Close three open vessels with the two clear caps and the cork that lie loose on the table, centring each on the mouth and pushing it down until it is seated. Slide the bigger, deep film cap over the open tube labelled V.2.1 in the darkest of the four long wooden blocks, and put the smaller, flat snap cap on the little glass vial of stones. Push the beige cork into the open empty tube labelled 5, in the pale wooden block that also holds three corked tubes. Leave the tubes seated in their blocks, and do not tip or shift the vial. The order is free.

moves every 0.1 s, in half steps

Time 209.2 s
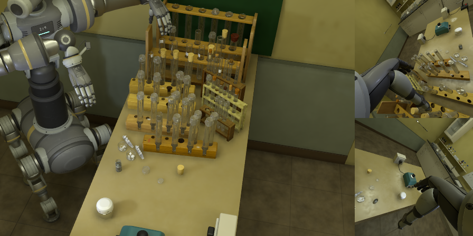C544 R429773557500600500555500417081t513490603i518589604m503590605r489590602l476588586e342741548 L488766655500600500445500583081t513510603i518411604m503411605r489410602l476412586e471774734

hold
R498490502 L498492502
R497472505498500498500e496482511 L497476505498500498500e509502484
R497456505e492468522 L497460505e512494477
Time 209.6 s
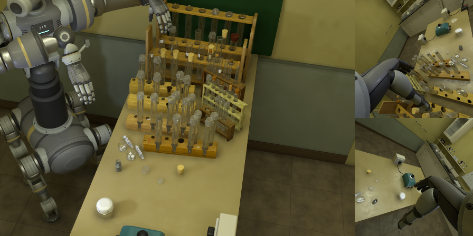C544 R429769558501600499555499417081t513490603i518589604m503590605r489590602l476588586e341739549 L488763655501600499445501583081t513510603i518411604m503411605r489410602l476412586e472774732

R498456502e491462526 L498456502e507476484
R502474498e494470521 L502472500e504476489
R505498493502500502500e500490510 L505492493502500502500e505496483
R505508493 L504504491e507506480
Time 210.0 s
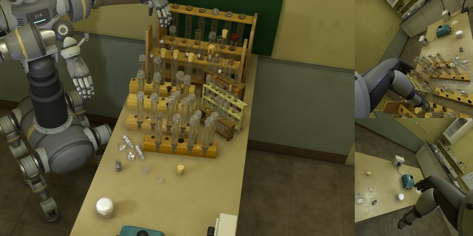C544 R429764557500600500555500417081t513490603i518589604m503590605r489590602l476588586e340733553 L488758655500600500445500583081t513510603i518411604m503411605r489410602l476412586e473771729

hold
R498496500500500500500 L498498502500500500500
R498496502
hold
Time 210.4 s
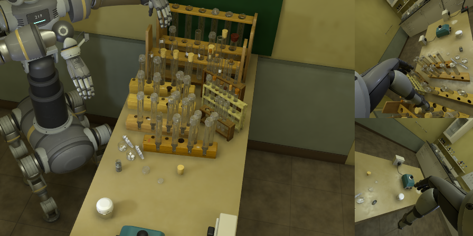C544 R429764557500600500555500417081t513490603i518589604m503590605r489590602l476588586e340733553 L488758655500600500445500583081t513510603i518411604m503411605r489410602l476412586e474771728

L502500498
L501502496
L499504496500500502500
L499506492498498502500
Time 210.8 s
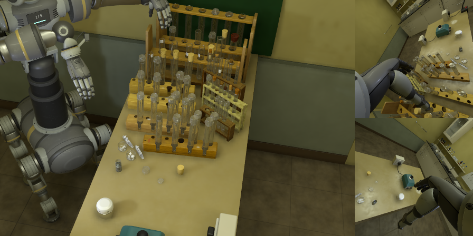C544 R429764557500600500555500417081t513490603i518589604m503590605r489590602l476588586e340733553 L488758654499600500445500583081t513510603i518411604m503411605r489410602l476412586e474771728

L500508488499496504500e503508493
L499512484499496506500e505510485
L498514480497496507500e504510487
L498516478497496507500e504508489
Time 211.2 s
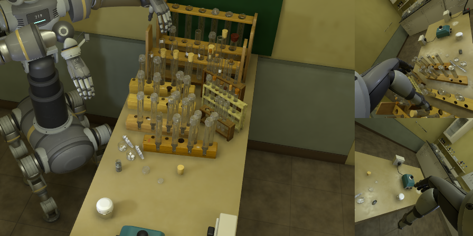C544 R429764557500600500555500417081t513490603i518589604m503590605r489590602l476588586e340733553 L488761650495600498442498582081t513510603i518411604m503411605r489410602l476412586e474773726

L495518474497496507500e504508487
L494520471498496509500e505510483
L494522467498496509500e507510480
L491526463498494511500e508512478
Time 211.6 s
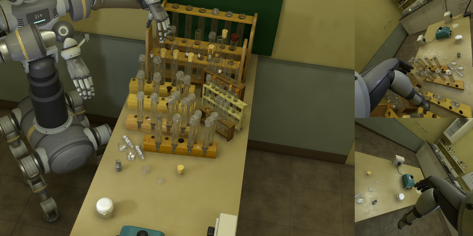C544 R429764557500600500555500417081t513490603i518589604m503590605r489590602l476588586e340733553 L486766643488599496440496580081t513510603i518411604m503411605r489410602l476412586e476775722

L490526459498494511500e508512476
L488526456498494511500e508510476
L483526454496494511500e507510472
L481528453498494511500e509510470
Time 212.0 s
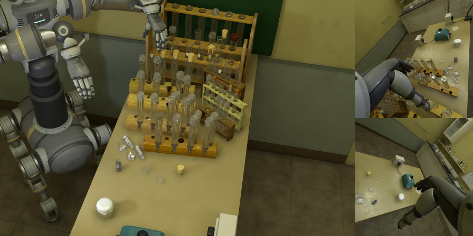C544 R429764557500600500555500417081t513490603i518589604m503590605r489590602l476588586e340733553 L483771633480598494437492577081t513510603i518411604m503411605r489410602l476412586e477776717

L478530449500496510500e510508468
L478530445500496510500e510506466
L474530446500494510500e509504464
L470530447500494508500e509502464
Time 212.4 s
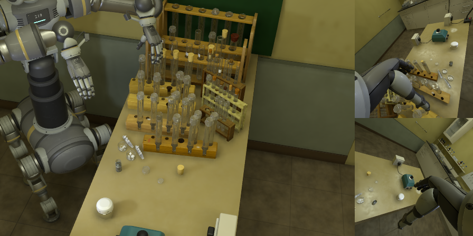C544 R429764557500600500555500417081t513490603i518589604m503590605r489590602l476588586e340733553 L477778622473596493435487574081t513510603i518411604m503411605r489410602l476412586e480778709

L466530447500496508500e509502464
L463530446501496506500e511496461
L464530448501494504500e511490461
L463530452501496504500e509488462
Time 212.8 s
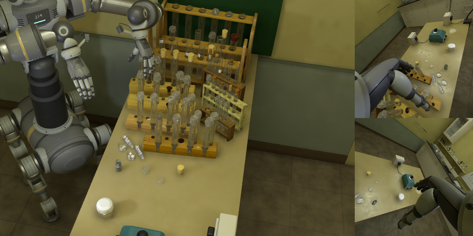C544 R429764557500600500555500417081t513490603i518589604m503590605r489590602l476588586e340733553 L469785610470595493432484572081t513510603i518411604m503411605r489410602l476412586e482777700

L461532454503496504500e509486460
L461532456504496501500e509482460
L462532460504496499500e509480460
L465534464504494499500e509478462
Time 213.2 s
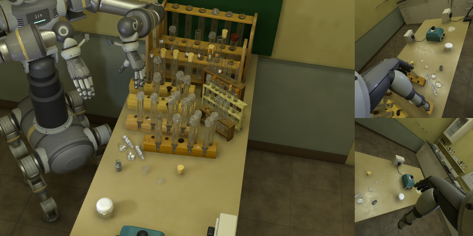C544 R429764557500600500555500417081t513490603i518589604m503590605r489590602l476588586e340733553 L461792601469595495430481569081t513510603i518411604m503411605r489410602l476412586e484773691

L467534467504494497500e508476464
L471532473503496495500e506472466
L474532478503496495500e504470469
L481534483505494493500e505470471
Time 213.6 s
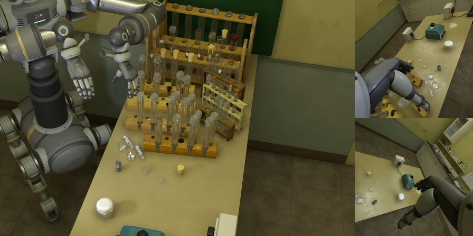C544 R429764557500600500555500417081t513490603i518589604m503590605r489590602l476588586e340733553 L455799595473596497427482566081t513510603i518411604m503411605r489410602l476412586e486767683

L487534486505494493500e505468473
L490534492502494491500e503466475
L495532495502492491500e502466477
L500528498502492491500e500466480
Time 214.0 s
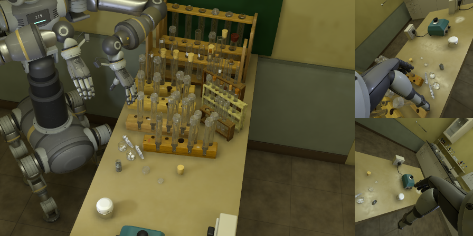C544 R429764557500600500555500417081t513490603i518589604m503590605r489590602l476588586e340733553 L454806593479598498423485561081t513510603i518411604m503411605r489410602l476412586e486760678

L506526501504494489500e501464482
L511526504504494489500e499466484
L513524506502492489500e499466486
L516522507500492490500e498468488
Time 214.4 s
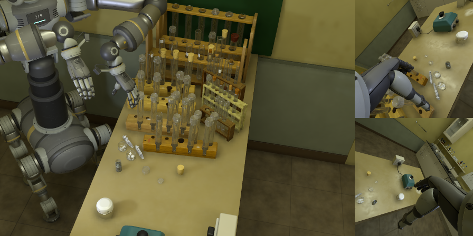C544 R429764557500600500555500417081t513490603i518589604m503590605r489590602l476588586e340733553 L456812594487599499418490557081t513510603i518411604m503411605r489410602l476412586e486752674

L518518509502494491500e498470490
L522514508502494491500e499470492
L522514510500494492500e497472494
L520512510500494492500e497474494
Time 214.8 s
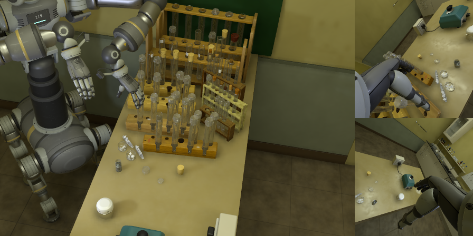C544 R429764557500600500555500417081t513490603i518589604m503590605r489590602l476588586e340733553 L461815596493600499415495553081t513510603i518411604m503411605r489410602l476412586e486746673

L518510511500494492500e497478494
R500500500 L518508511501494494500e497482496
L518506509501496494500e498484498
L516504507501496496500e498486498
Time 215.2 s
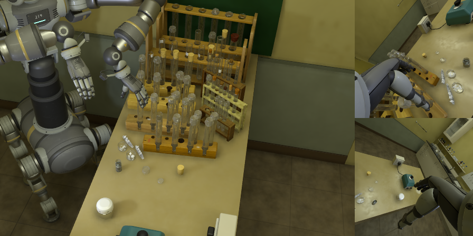C544 R429764557500600500555500417081t513490603i518589604m503590605r489590602l476588586e340733553 L465817598498600500413499550081t513510603i518411604m503411605r489410602l476412586e486742672

L511502506501496496500e500488500
L507502505e500492498
hold
L502500500
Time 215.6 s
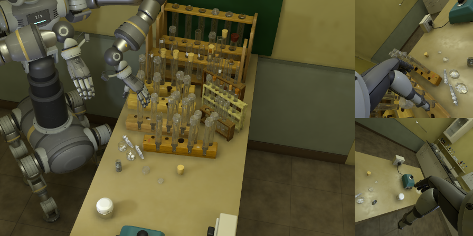C544 R429764557500600500555500417081t513490603i518589604m503590605r489590602l476588586e340733553 L467817599500600500412500548081t513510603i518411604m503411605r489410602l476412586e485740672

hold
hold
hold
L500500500
R500506500
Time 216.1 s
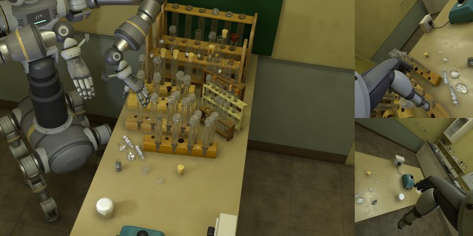C544 R429764557500600500555500417081t513490603i518589604m503590605r489590602l476588586e340733553 L467817599500600500412500548081t513510603i518411604m503411605r489410602l476412586e485740672

R502514498e503514493 L500496500e505506503
R502524498e506526489 Le509512502
R501530496502500502500e507534484 Le511518504
R502532498e508536480 L500496500498500498500e513520504
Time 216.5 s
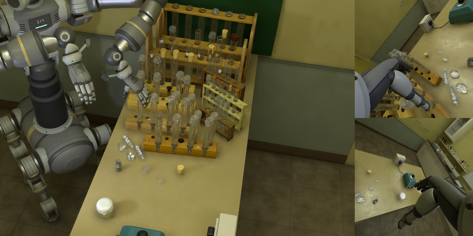C544 R429770557499600501555501417081t513490603i518589604m503590605r489590602l476588586e341738551 L467817599500600500412500548081t513510603i518411604m503411605r489410602l476412586e487742672

R500536500e510540476 L498496502e515524503
R500538498e511546473 L500498500500500500500e517530503
R502538498e513546473 Le518532501
R500536500e515544473 Le518532499
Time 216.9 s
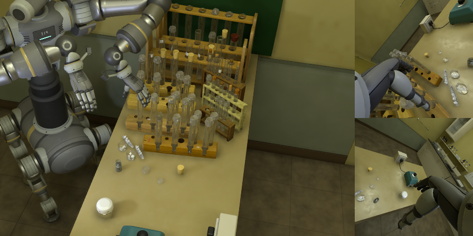C544 R429779557499600501555501417081t513490603i518589604m503590605r489590602l476588586e344748545 L467817599500600500412500548081t513510603i518411604m503411605r489410602l476412586e490749673

R500534502e515542473 Le516530499
R498528502e514538477 L500500500e514528497
R498524502e512532479 L500502500e511524496
R498516502e509524484 L500502500e509518496
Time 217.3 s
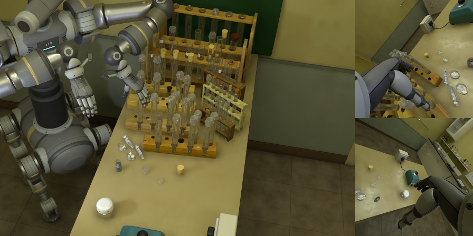C544 R429785557500600501555501417081t513490603i518589604m503590605r489590602l476588586e347757540 L467817599500600500412500548081t513510603i518411604m503411605r489410602l476412586e494755672

R498510502e506514491 L500504500e507514497
R499502504498500498500e503506495 L500502500e504506497
R499498504
R500500500500500500500
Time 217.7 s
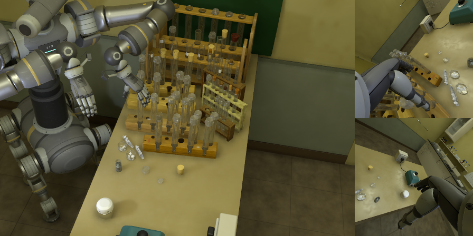C544 R429785557500600500555499417081t513490603i518589604m503590605r489590602l476588586e348758538 L467817599500600499412501548081t513510603i518411604m503411605r489410602l476412586e495757672

R500502498
hold
hold
Lm500503500
Li498500500m500520498r500513501l500504502
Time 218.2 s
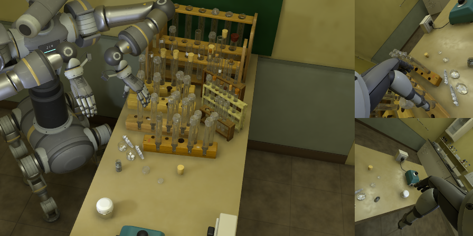C544 R429785557500600500555500417081t513490603i518589604m503590605r489590602l476588586e347758538 L467817599500600500412500548081t513510603i518411604m503413605r489410602l476412586e495757672

Li496500500m501543483r500537494l502524506
Li496500500m502547463r502553471l505549493
Li497500500m501530463r502541456l506550469
Lm501511477l504529462
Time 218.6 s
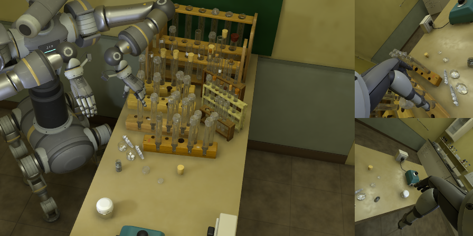C544 R429785557500600500555500417081t513490603i518589604m503590605r489590602l476588586e347759538 L467817599500600500412500548061t513510603i513411604m505462569r491466568l482467570e495757672

Ll501507472
Lm500501495r500500496l500499488
L500498500t500499500i500501500r500500496l500499495
L500482500t500496501i500504501
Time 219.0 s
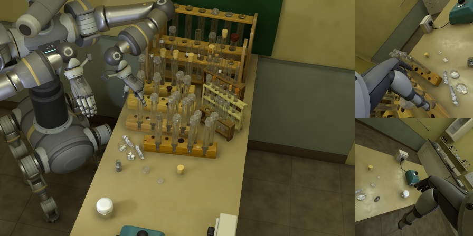C544 R429785557500600500555500417081t513490603i518589604m503590605r489590602l476588586e347759538 L467817599500600500412500548059t513510603i513412604m505464562r491467557l482467550e495757672

L500460498t500493501i500507501
L509444482500494500500t500491498i500509497
L519438460500486500500t500489493i500510492
L528458434502478500500t500489488i500510488e487466441
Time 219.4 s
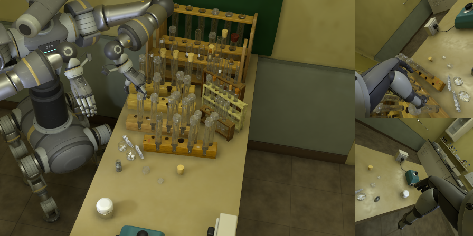C544 R429785557500600500555500417081t513490603i518589604m503590605r489590602l476588586e347758538 L470805593500600500409500542040t513497600i513425600m505464562r491467556l482467550e494752670

L537484416502474500500t500490488i500509489e486476423
L542504409500470500500t500490492i500509494e484490415
L542514411500470500500t500496499i500503500e482500414
L539530415500472500500t500502500i500501500e481512418
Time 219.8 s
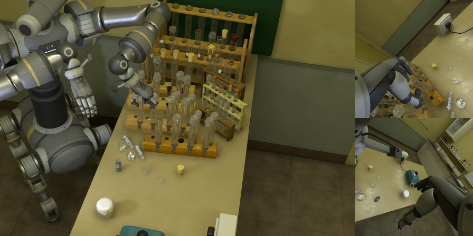C544 R429786557500600500555500417081t513490603i518589604m503590605r489590602l476588586e348759538 L479806574500600501402499521027t513488592i513434593m505464562r491467556l482467550e490749652

L534546422498474500500t500500499i500502500e479522421
L529566438498478498500t500497499i500501499e481532430
L523582449500484498500t500490498i501508497m500500499r500499498l501500499
L521590457500486500500t500498500i500501500m500500501r500499500l501500500
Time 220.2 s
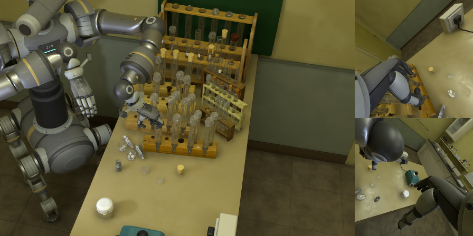C544 R429785557500600500555500417081t513490603i518589604m503590605r489590602l476588586e347758538 L485822561500600501400500506020t513484590i514438590m505464562r491466555l482467549e486756637

L517592462500486500500t500497499i500504499m501500500r500500499
L517590462500488498500t500502500i499497501m500500501r500500501l500500501e478552449
L517590460498488498500i500498500e472552450
L519590460498486500500e468558451
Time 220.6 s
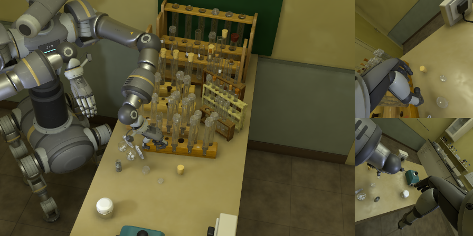C544 R429785557500600500555500417081t513490603i518589604m503590605r489590602l476588586e347758538 L489842552500600501400500496022t513485590i513436591m505464563r491466556l482467550e481768625

L517590462500486500500e465564452
L516582466500490500500e461562456
L515570469500492498500e463554464
L510550478498492498500e468542471
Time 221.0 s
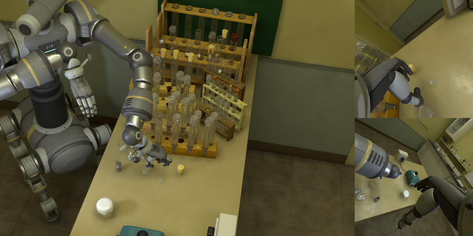C544 R429785557500600500555500417081t513490603i518589604m503590605r489590602l476588586e347758538 L492858545500600501401500487022t513485590i514436591m505464563r491466556l482467550e473781616

L506538487500494500500
L504520491
hold
hold
hold
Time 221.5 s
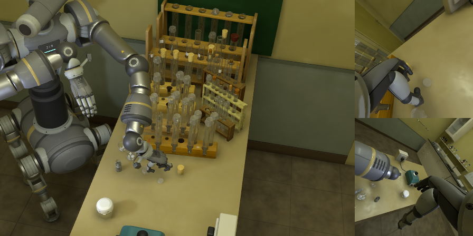C544 R429785557500600500555500417081t513490603i518589604m503590605r489590602l476588586e347758538 L493862544500600501401500486023t513485590i514436591m505464563r491466556l482467550e470785613

L504516497
L505532495498500500500
L505542495
L505542495
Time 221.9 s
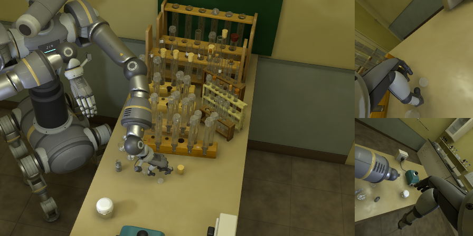C544 R429785557500600500555500417081t513490603i518589604m503590605r489590602l476588586e347759538 L494868543499600500401499486023t513485590i514436591m505464563r491466556l482467550e467790612

L503538495
L503532495500500498500
L504524497
L502516500
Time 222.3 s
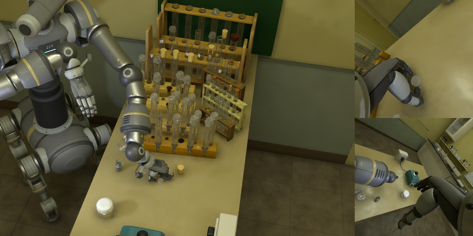C544 R429785557500600500555500417081t513490603i518589604m503590605r489590602l476588586e347759538 L494875542500600500401500486022t513485590i514436591m505464563r491466556l482467550e463796610

L502506500
hold
Li499499501
L500506500
L500504500t501501501i500498502
L498500498
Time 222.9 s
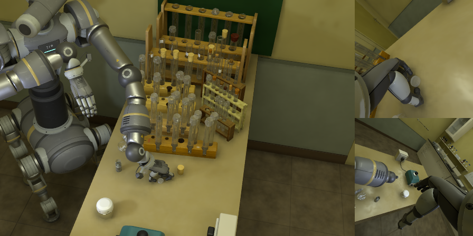C544 R429785557500600500555500417081t513490603i518589604m503590605r489590602l476588586e347759538 L495875542501600500401500485022t513485590i514437591m505464563r491466556l482467550e463796610

L497494496
L497496496i499498502
L500500498
L500502500i500500499
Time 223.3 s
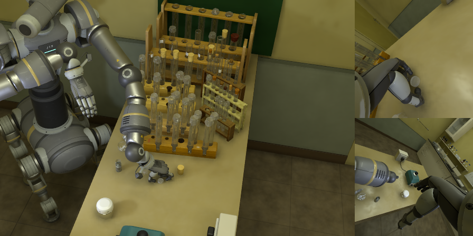C544 R429785557500600500555500417081t513490603i518589604m503590605r489590602l476588586e347759538 L494875541500600500401500485024t514486591i513435593m505464563r491466556l482467550e463796609

hold
Li500501499
hold
Lt499498500i500502500
Lt500495499i501505500
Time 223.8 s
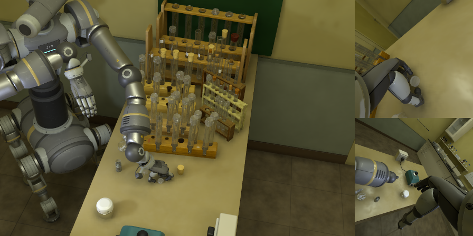C544 R429785557500600500555500417081t513490603i518589604m503590605r489590602l476588586e347759538 L494875541500600500401500486022t514485591i513437591m505464563r491466556l482467550e462796609

hold
Lt500497500i500505500
Li500505500
Lt500498500i500505500
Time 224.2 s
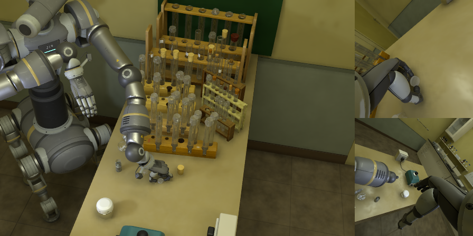C544 R429785557500600500555500417081t513490603i518589604m503590605r489590602l476588586e347759538 L494875541500600500401500486015t514481591i514443591m505464563r491466556l482467550e462796609

Lt501497500i501505500
Lt501496500i501505500
Lt500501500i500501500
Lt500498499i500503499m500500499r500500499l500500499
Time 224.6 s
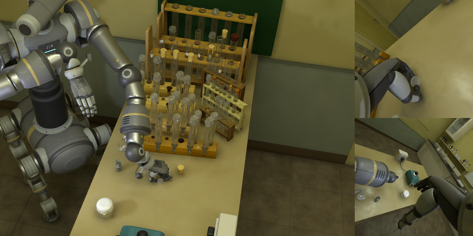C544 R429785557500600500555500417081t513490603i518589604m503590605r489590602l476588586e347759538 L494875541500600500401500486013t514480591i515445592m505464563r491466556l482467550e462796609

Lt500495498i501505497m500500497r500500497l500500498
Ll501500498
Lt500494498i501507497m500500497l501500498
Lm500500497r500500498l501500498
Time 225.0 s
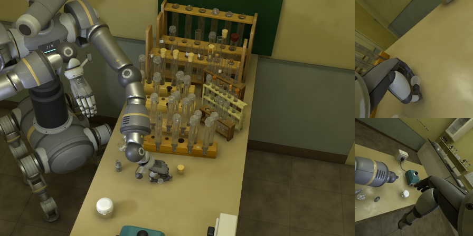C544 R429785557500600500555500417081t513490603i518589604m503590605r489590602l476588586e347759538 L494875541500600500401500486011t514478590i515446591m505464559r492466553l482467548e462796609

Lr500500498
Lm500500497r500500498l500500498
Lt500496498i501506498r500500498l500500498
R500498500 L500500500t500499499i500504499m500500497r500500498
R493488495500502500500 L500488500m500499499r500499498l500499499
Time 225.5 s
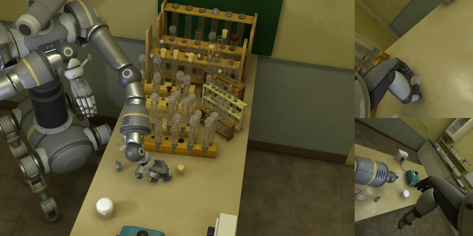C544 R429785557500600500555500417081t513490603i518589604m503590605r489590602l476588586e347759538 L494875541500600500401500486010t514477590i514446592m505464555r492466550l482467545e462796609

R484476489500504500500 L500474500m500499500r500499499
R472460483500506500500e466462504 L500458500i501504498m500500502r500499500e517464505
R465452478500506500500e458452506 L500446502
R466452480500506500500 L494428503
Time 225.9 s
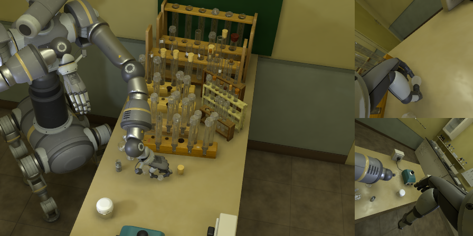C544 R423777554500600500552500415081t513490603i518589604m503590605r489590602l476588586e341752539 L494866541501600500401500486011t514478591i515446592m505463556r492465550l482466545e467789611

R472462483500506500500 L485424505500502498500
R481472485 L461430511500506490500
R486480490500502500500e483480505 L437446522501508486500e514448510
R491490496 L422468527501510482500t500498499r500500501l500500501e502460502
